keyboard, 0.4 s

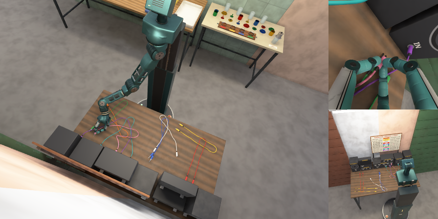R -398 1340 489, -49 56 -67, -86 -42 28, 7, tips 0 -14 152, 6 4 149, -12 7 152. Base. Camera 1374, 10 88 47, 99 -11 0

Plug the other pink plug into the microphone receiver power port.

> f10 w1 z7 thumb 0 -6 1 index 6 5 2 middle -7 4 2
